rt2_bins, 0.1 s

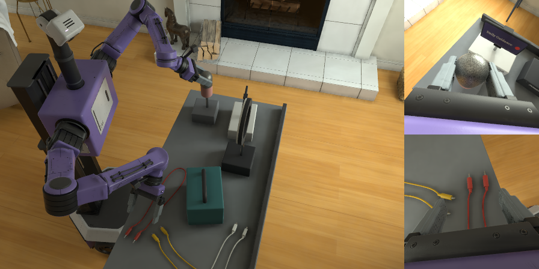R 355 -400 66, -24 -63 -74, -94 35 0, 94. L 547 163 238, 72 24 -65, 28 -96 -5, 54. Base. Camera 638 -940 1140, -7 65 -75, 100 8 -2

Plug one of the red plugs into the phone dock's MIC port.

0 128 128 128 128 128 128 0 129 129 126 128 129 127 16 128 128 128
